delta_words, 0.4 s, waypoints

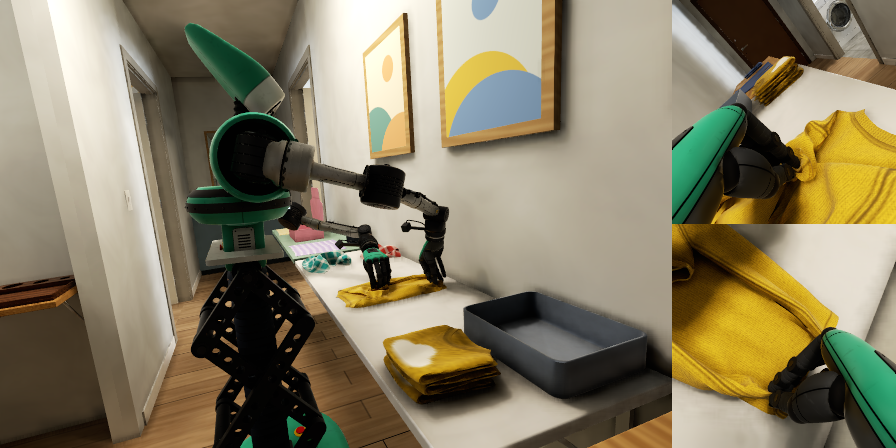R 284 379 1020, 10 90 -43, -20 44 88, 0, tips 15 39 125, 22 49 125, 8 50 125, -13 47 121, -27 49 109. L 90 373 994, 5 90 -42, -9 43 90, 0, tips 13 -44 123, 22 -50 126, 3 -51 125, -13 -47 122, -28 -49 110. Base. Camera 408, -1 16 99, 100 9 0

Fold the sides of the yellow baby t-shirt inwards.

R down 1 tipnear 1t505543476i496477488m497489493r500500500l500500500 L left 1 down 4 away 1 cw 1t508465479i496524488m502511494r500500500l500500500 B500500500
